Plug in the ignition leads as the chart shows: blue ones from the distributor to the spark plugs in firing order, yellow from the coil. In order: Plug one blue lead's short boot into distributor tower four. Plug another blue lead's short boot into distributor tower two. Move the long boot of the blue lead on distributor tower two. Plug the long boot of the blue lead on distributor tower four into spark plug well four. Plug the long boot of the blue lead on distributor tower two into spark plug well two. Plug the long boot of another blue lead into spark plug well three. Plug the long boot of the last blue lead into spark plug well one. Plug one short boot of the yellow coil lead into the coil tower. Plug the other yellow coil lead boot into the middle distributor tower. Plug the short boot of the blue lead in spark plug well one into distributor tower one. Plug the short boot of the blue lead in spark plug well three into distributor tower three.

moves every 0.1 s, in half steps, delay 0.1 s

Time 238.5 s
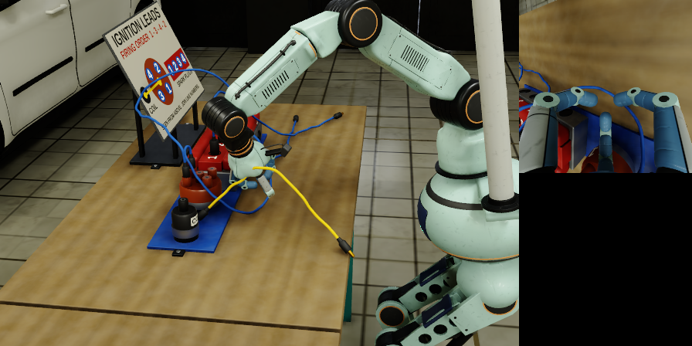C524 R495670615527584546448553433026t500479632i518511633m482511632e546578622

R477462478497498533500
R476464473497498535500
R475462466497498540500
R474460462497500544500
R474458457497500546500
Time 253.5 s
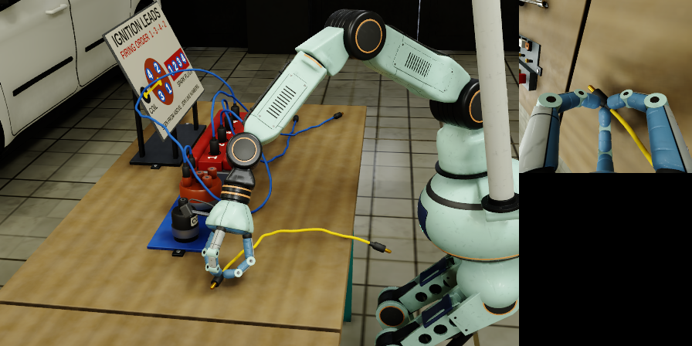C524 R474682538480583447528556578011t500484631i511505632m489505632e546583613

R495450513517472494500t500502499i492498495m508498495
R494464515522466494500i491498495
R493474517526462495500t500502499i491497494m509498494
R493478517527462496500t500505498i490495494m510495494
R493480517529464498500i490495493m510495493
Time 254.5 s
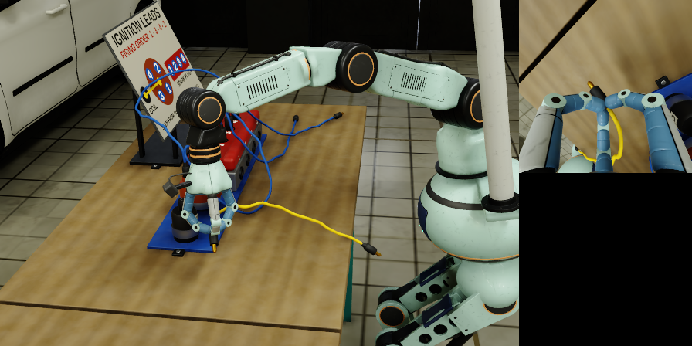C524 R471664550504599488472512595004t500491628i510502632m489502633e541598605

R484466535532468511500t500504499i484494489m516495488
R485466537532468513500t500504499i483494488m517494487
R484466539533470515500t500505498i483493486m518494486
R482464540534472518500t500505498i482493486m519494485
R480464539535474520500t500506498m519493485
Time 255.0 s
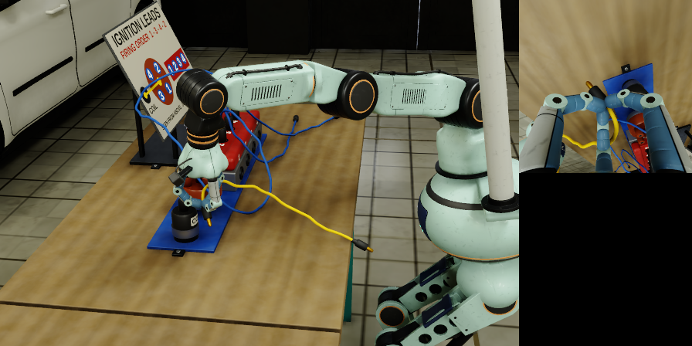C524 R466654561491598518447480582003t500492628i509502633m490501633e541611598

R481466538533476524500i481493485
R482470534533478526500
R486476531533478526500
R487480527534480529500t500506497i481492484m520493484
R485482526533482530500
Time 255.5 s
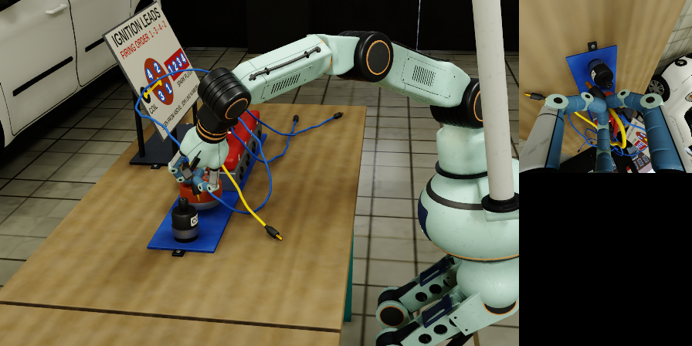C524 R460646571464583542440445558002t500493628i509502634m490501634e548591600

R484482528530484532500
R484484530530484532500
R481490538530486533500
R477498540527486530500
R481516531516490519500
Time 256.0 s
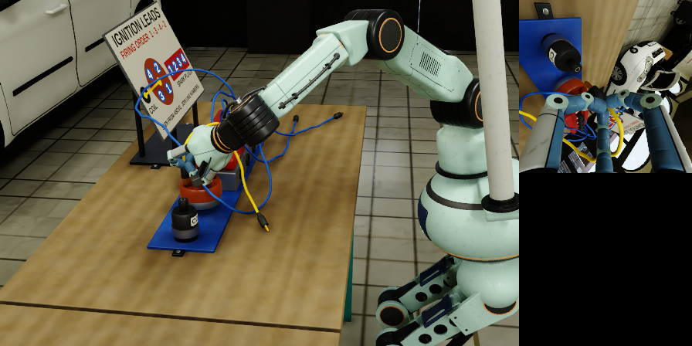C524 R454641581436554555455416530002t500493628i509502634m490501634e554581603

R491534516507496509500
R498526506
R500510500
hold
hold
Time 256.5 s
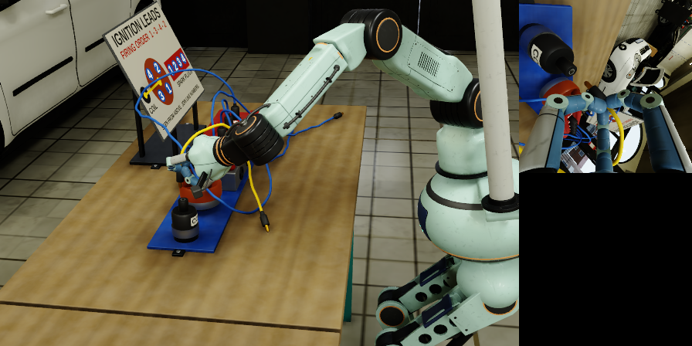C524 R452645584431546556460412524002t500493628i509502634m490501634e553581604

hold
R501512498500500494500
R501524496502500490500
R500526496502500490500
R499520497503500493500
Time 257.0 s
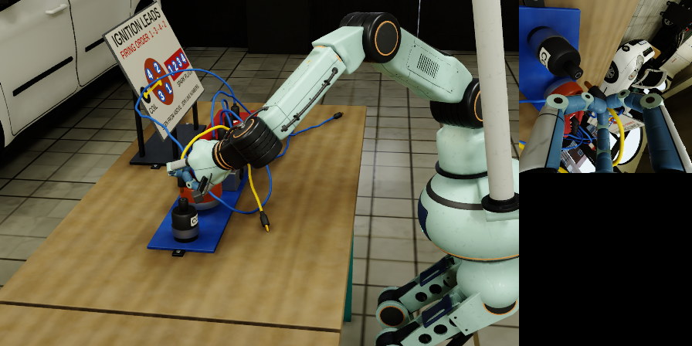C524 R452648583434549556456413523002t500493628i509502634m490501634e552583603

R500512500
hold
hold
hold
hold
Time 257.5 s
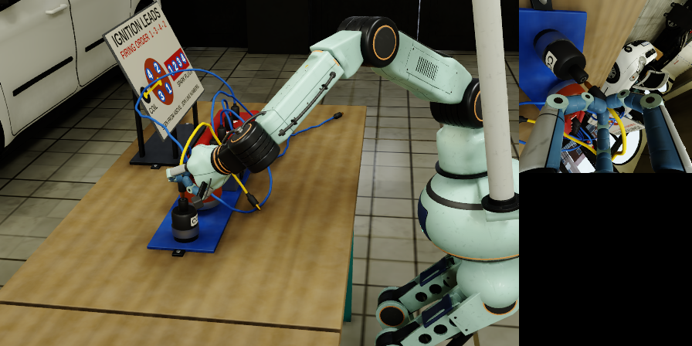C524 R452651583435550557454414522002t500493628i509502634m490501634e551585603

hold
R500504500
R500508500
R500510500
R500508500
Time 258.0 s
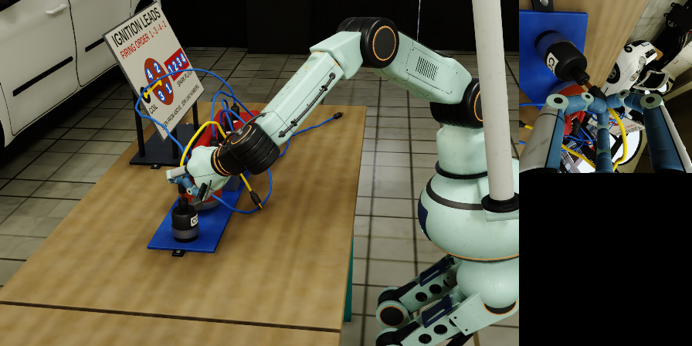C524 R452652583435550557454414522002t500493628i509502634m490501634e551585603

R500506500
hold
hold
hold
R500506500
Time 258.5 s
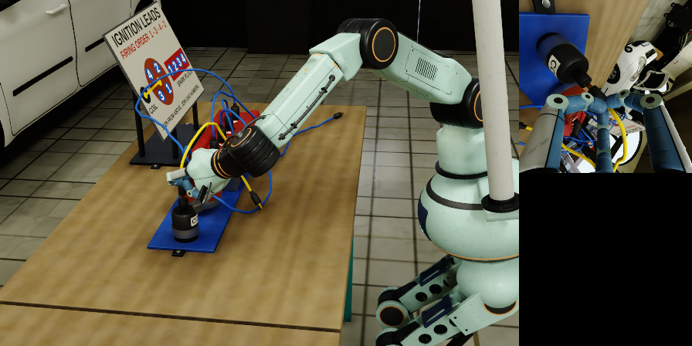C524 R452653583435550557454414522002t500493628i509502634m490501634e551586602

R500512500
R500516500
R500518500
R500518500
R500520500
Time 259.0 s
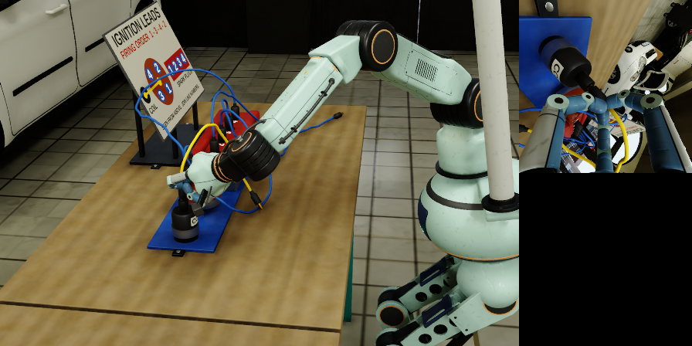C524 R452655583434550557454414523002t500494628i509503634m490502634e551587602

R499524502i480490484m521492483
R499526502t500505497
R499520502m521491483
hold
R499512502
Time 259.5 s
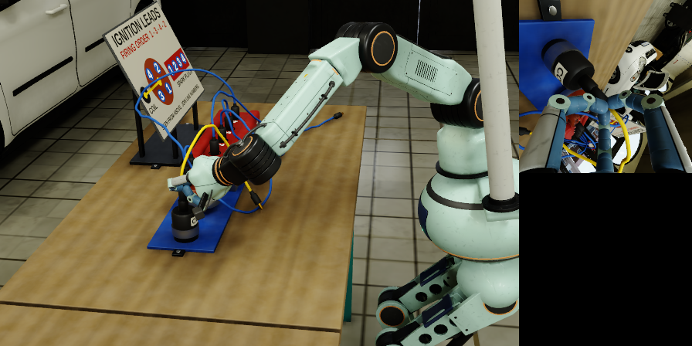C524 R452656583434550557455414523001t500495628i509505634m490504635e550587601

R499504502
R499498502
R499494502t500505497
R499494502
hold
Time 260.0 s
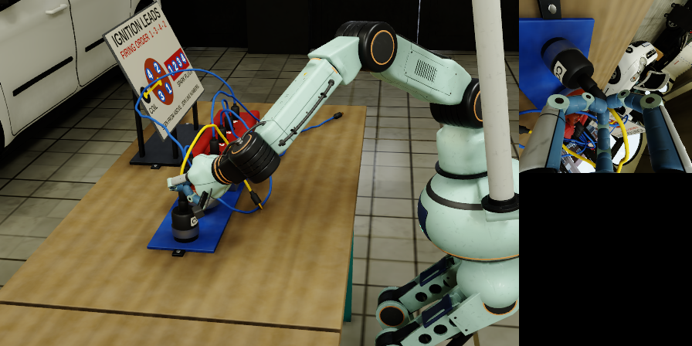C524 R452656583435550557454414522001t500493629i509503634m490502635e550587602

R500496500m521492482
hold
R500500500
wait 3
Rt500507496i480491483m521492482
R500498500t500503498i485494487m516494486
Rt500493502i498501494m503502493
Rt500485504i509508498m491508497
R500498500t500483505i512510499m488510498
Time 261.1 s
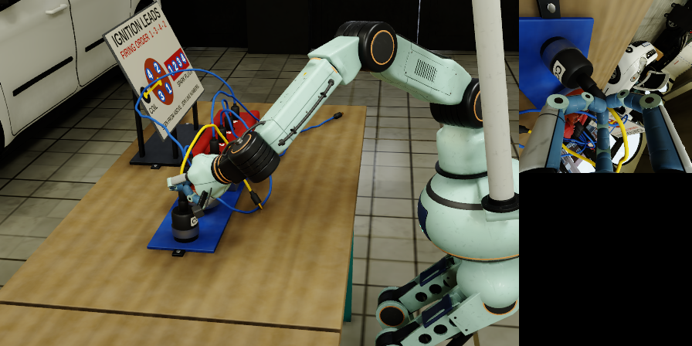C524 R452656583435550557454414522002t500492629i509502634m490501634e550587602

Rt500484505i513510500m488511500
Rt500489502i507505501m494506501
Rt500498499i502501500
Rt500502499
hold
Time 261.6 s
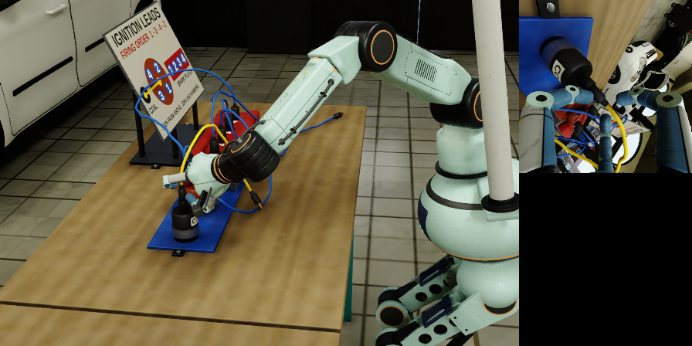C524 R452655583435550557454414522034t500474633i521512632m478513632e550587602

Rt500502500m501499500
hold
R502498501
R509486493
R522472483
R537456476497500497500
R553442474494500493500
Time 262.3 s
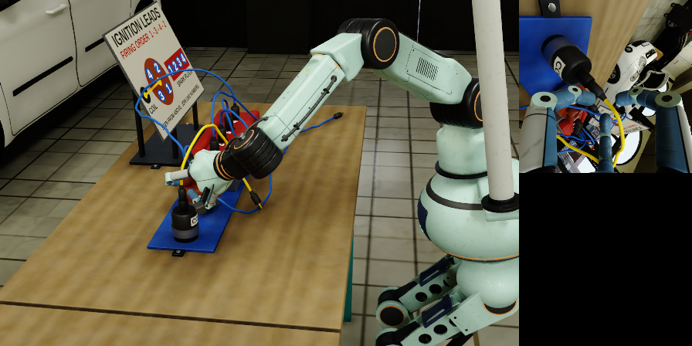C524 R454652582435550557454414522032t500476633i521512632m479512632e552585602

R569432482486498488500
R583432492480496481500
R590436508474494473500
R592446524471492469500
R586464543468492466500
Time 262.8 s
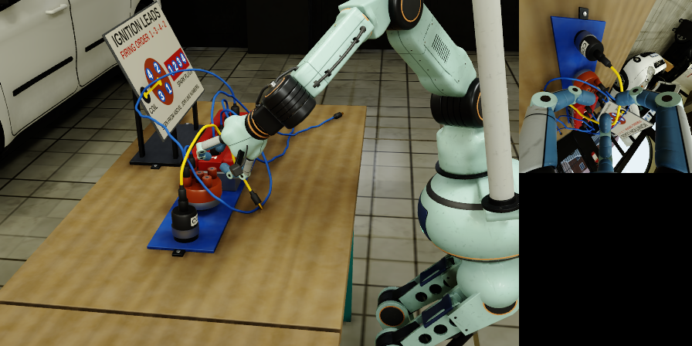C524 R474636578441566546441426532032t500476633i521512632m479512632e566565611

R579486562467494463500
R559512578468494461500
R537536586470492462500
R519552587470492462500
R510560588470494462500
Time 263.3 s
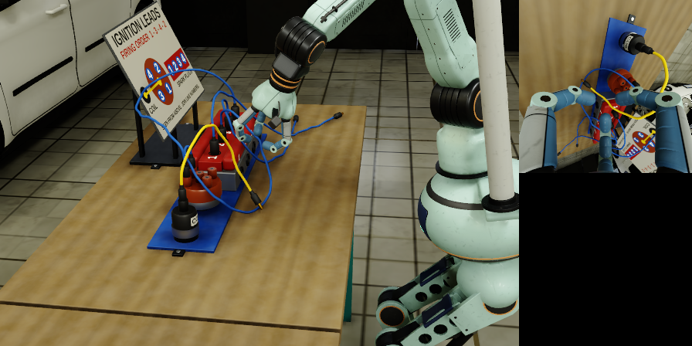C524 R493635595464591519420459543032t500476633i521512632m479512632e579549634

R503570585474494464500
R501576578477494467500
R501582563479494472500
R500584548485494479500
R500574528492496488500
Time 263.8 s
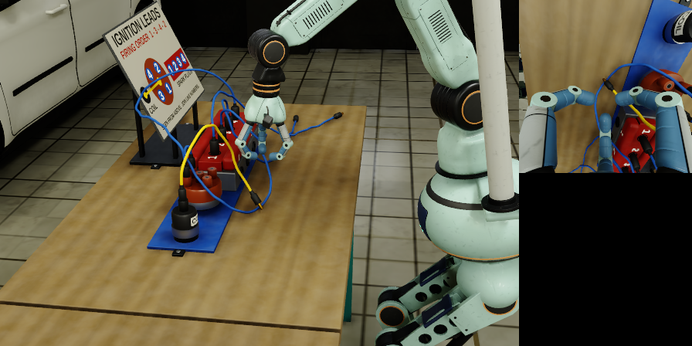C524 R495655615494600494410497543032t500476633i521512632m479512632e572552643

R501558509
R502534501498500499500
R502512501
hold
hold
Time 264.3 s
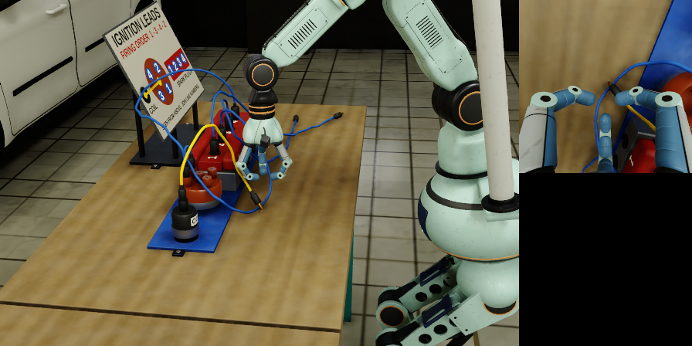C524 R496668619500599490409505542032t500476633i521512632m479512632e565556643

hold
R496516500501502498500
R488532502499504497500
R481542503495508496500
R478544506494510498500
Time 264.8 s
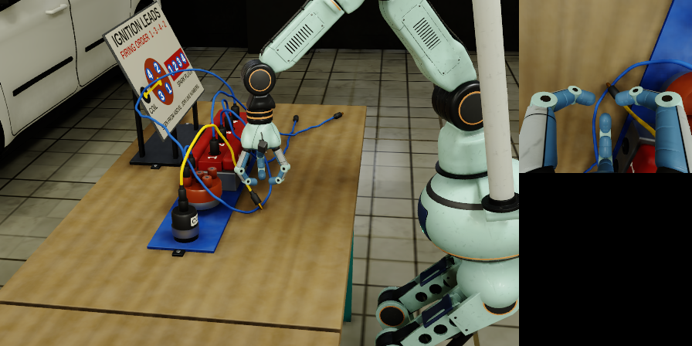C524 R494673619501599489410506544032t500476633i521512632m479512632e562558643

R477538508496508499500
R479528509496504499500
R482520508
R486514507
R494508504
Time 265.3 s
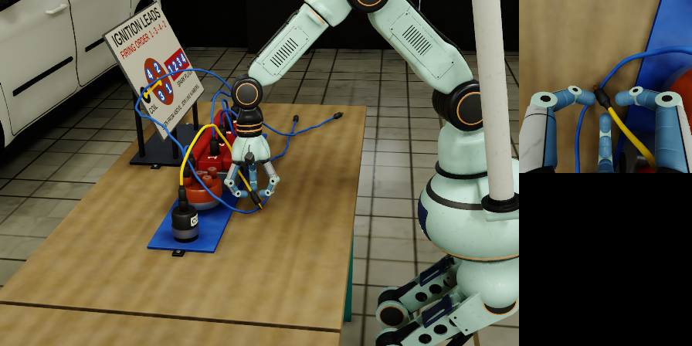C524 R489681621503599485413509548032t500476633i521512632m479512632e554564643

hold
hold
hold
hold
Rt500505500i496498500m504498500
hold
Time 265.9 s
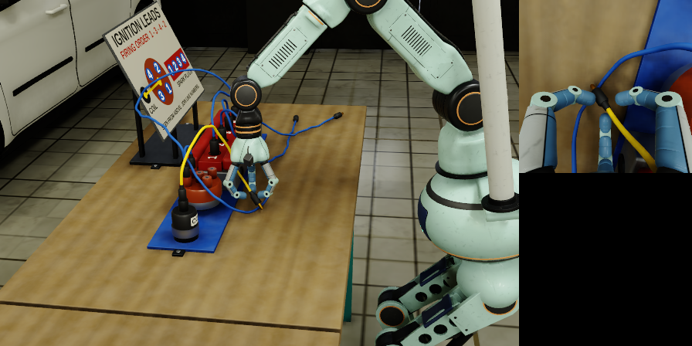C524 R488682622502599485413509548032t500476633i521512632m479512632e554565643

Ri496498500m504498500
Rt500503500i496498500m504498500
Rt500503500i496498500m504498500
Rt500503500i496498500m504498500
Rt500504500i496497500m504497500
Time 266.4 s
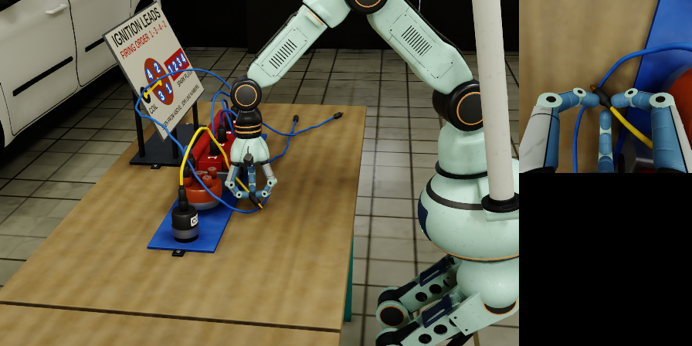C524 R488682622502599485413509548018t500482633i515509632m485509633e554565643

Rt500504500i496497500m504497500
Rt500504500i496497500m504497500
Rt500505500i496498500m504498500
Rt500500499i499500499m501500499
Rt500504497i493496494m507496494
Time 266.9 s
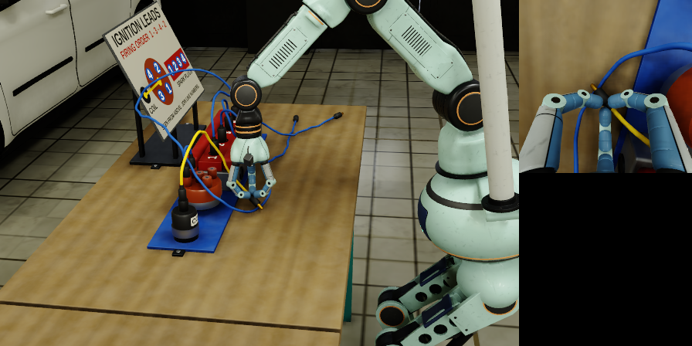C524 R488682622502599485413509548009t500488633i511506634m489506634e554565643

Rt500507494i487493488m513493488
Rt500510493i483491486m517491486
hold
R498502499t500507497i484493488
hold
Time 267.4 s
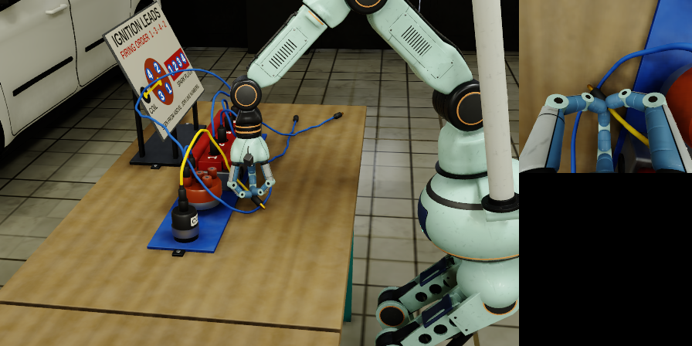C524 R488682622502599485413509548003t500494627i511503632m490503632e554565643

Rm517493487
Rt500505498i483493487
Rm517492486
R500498500
R498488499
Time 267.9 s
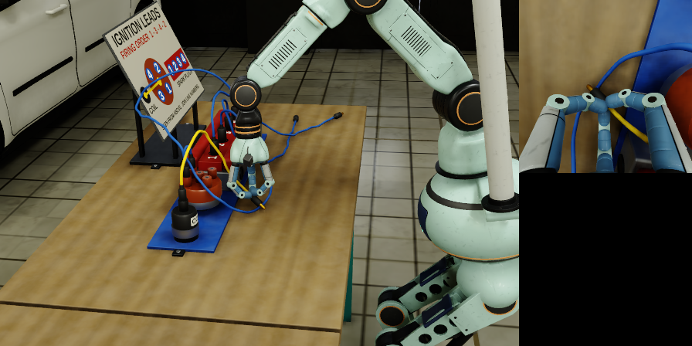C524 R488682622502599485413509548002t500494628i510503633m490504633e553565643

R496474500
R490456498500498500500
R484436498502494501500
R475422497504484506500
R467422496509474514500
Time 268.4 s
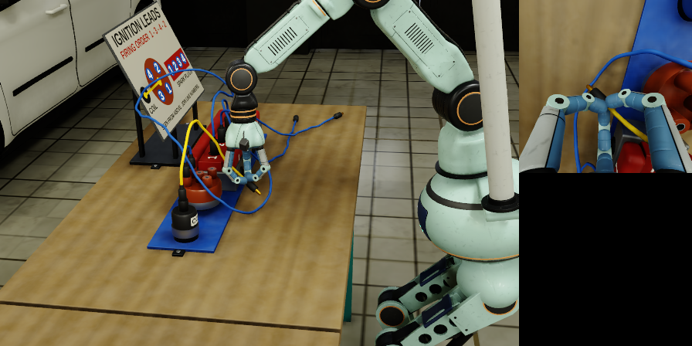C524 R485670621502599487411508545002t500494628i510503633m490504633e556563643

R464430494515474523500
R465442495515478532500
R469454496516484536500
R471464497517490539500
R471470497518496542500
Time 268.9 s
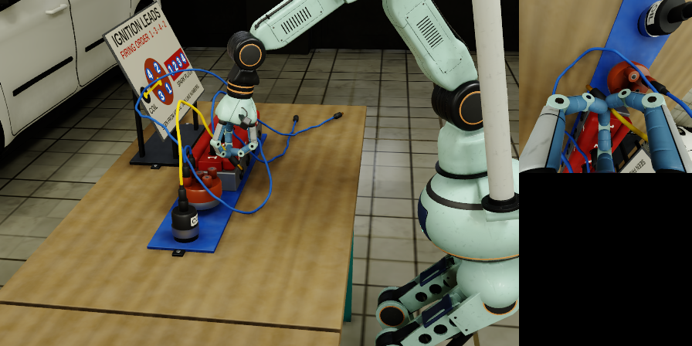C524 R475653620477597498406478525002t500494628i510503633m490503633e565556642

R472474495517498543500
R471476497515500543500
R469476496515500543500
R465478495515500543500
R461480495513502544500
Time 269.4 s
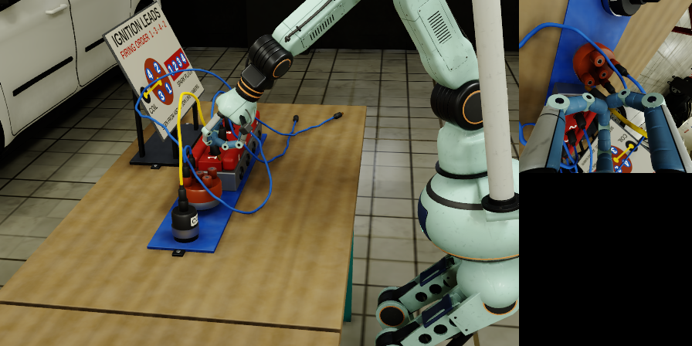C524 R466646620441580512422440517002t500494628i510502633m490503633e572552641

R462488493510502534500
R467506496506500517500
R477516497
hold
hold
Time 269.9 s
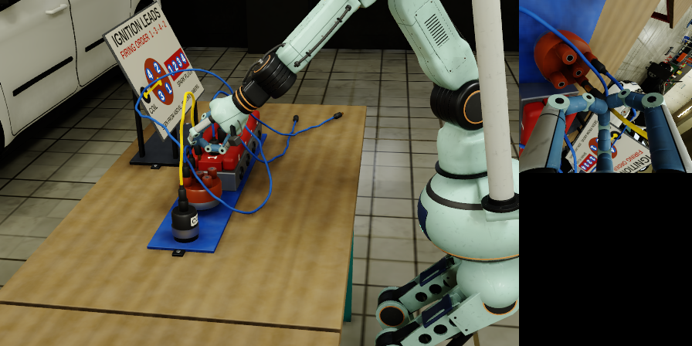C524 R457645619427566516435425513002t500494627i510502633m490503633e569554638

hold
hold
hold
R503512499498498510500
R505524498499494519500
R505528498499494519500
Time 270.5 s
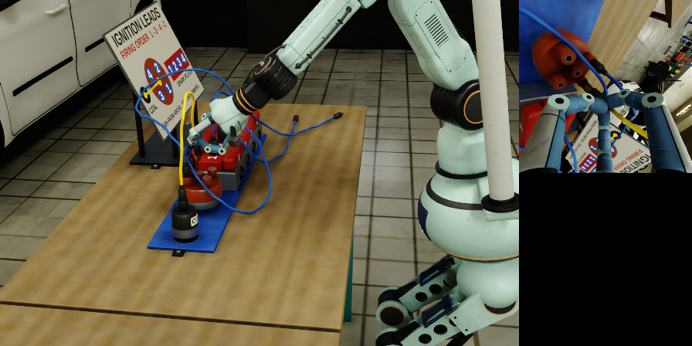C524 R457646619425564516437423513002t500494627i510502633m490503633e569554638

R503524497499494514500
R501516496498496510500
hold
hold
hold
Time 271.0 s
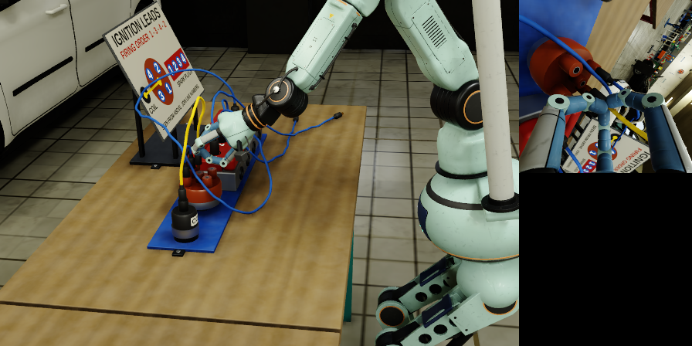C524 R458651618417555512446417512002t500494627i510502633m490503633e567556637

hold
R500504500
R501510498502500501500
R501512498
R501510498
R500506500
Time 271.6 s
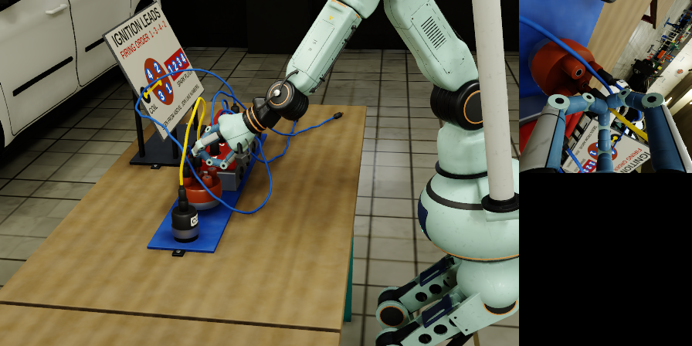C524 R458652618417555512446416511002t500494627i510502633m490503633e566556637

hold
hold
hold
R500506500
R500512500
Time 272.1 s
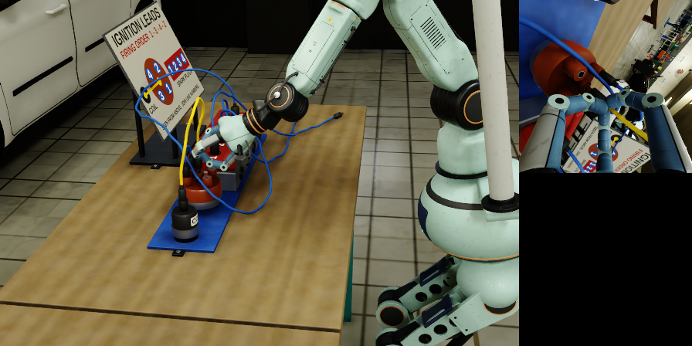C524 R458653617417555512446416511002t500494627i510502633m490503633e565557637

R500516500
R500518500
R500518500
R500520500
R500524500
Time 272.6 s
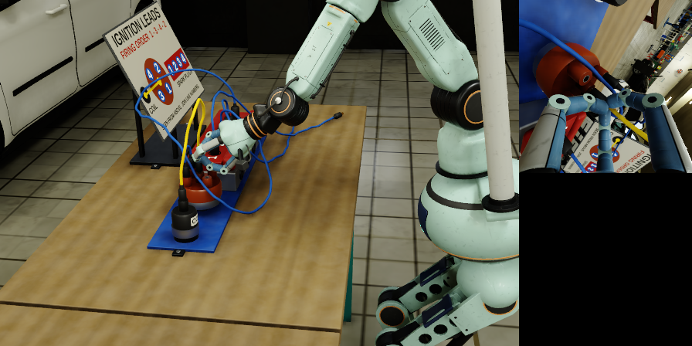C524 R458656618417554512447416511002t500495627i511503633m490505633e564558636

R498526499
R498520499
hold
R498510499
R498504499
